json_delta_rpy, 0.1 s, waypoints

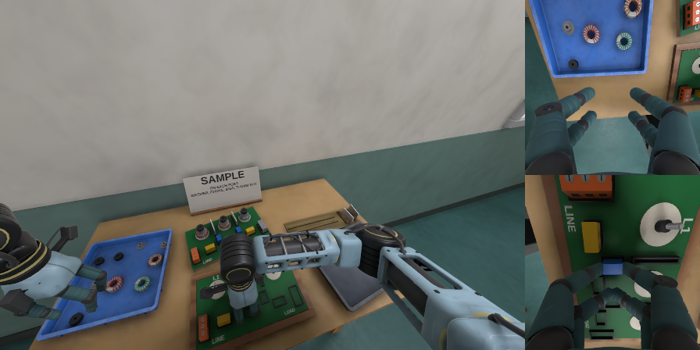R 329 -2 37, 0 0 -100, 99 12 0, 18, tips 18 -16 130, 19 18 131, -19 5 126, -19 -5 126. L 346 324 176, 0 0 -100, 0 -100 0, 44, tips 19 30 131, 19 -30 131, -19 -30 131, -19 31 131. Base. Camera 138 -15 587, 80 -15 -58, -19 -98 0

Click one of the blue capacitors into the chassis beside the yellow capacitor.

{"right": {"position": {"x": -0.7, "y": -0.2, "z": -12.1}, "rotation": {"roll": -0.3, "pitch": 0.1, "yaw": 0.1}, "grip": 0.03, "thumb": {"thumb_x": 0.2, "thumb_y": 29.5, "thumb_z": -16.1}, "index": {"index_x": 1.0, "index_y": -44.9, "index_z": -33.9}, "middle": {"middle_x": 0.0, "middle_y": -29.0, "middle_z": -23.0}, "ring": {"ring_x": 0.0, "ring_y": 28.9, "ring_z": -23.0}}, "left": {"position": {"x": 0.5, "y": 0.4, "z": -0.4}, "grip": 0.39, "thumb": {"thumb_x": 0.0, "thumb_y": -0.7, "thumb_z": 0.1}, "index": {"index_x": 0.0, "index_y": 0.6, "index_z": 0.2}, "middle": {"middle_x": 0.0, "middle_y": 0.6, "middle_z": 0.2}, "ring": {"ring_x": 0.0, "ring_y": -0.1, "ring_z": -0.1}}, "base": {"forward": 0.5, "left": -0.3, "turn_left": 0.0}}
